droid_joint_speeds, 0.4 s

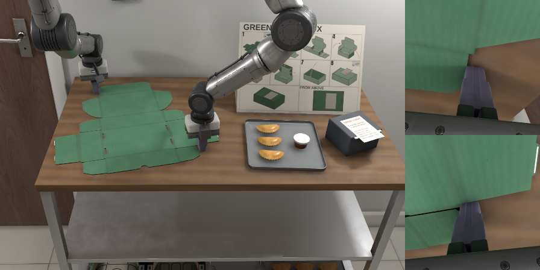R joints -32 28 -50 88 -12 -49 64, -27 -184 13, 0 0 -100, -1 -100 0, 0. L joints 6 -5 -16 56 -3 -63 17, 372 107 13, 0 0 -100, 1 100 0, 0. Torso joints 719. Base. Camera -1102 105 903, 77 -21 -61, -25 -97 2

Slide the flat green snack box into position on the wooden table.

[-0.04, 0.05, 0.01, 0.11, 0.01, -0.05, -0.01, 0.62, -0.06, 0.02, 0.00, 0.17, 0.01, -0.11, -0.02, 0.62, 0.000, 0.000, 0.000, 0.000]
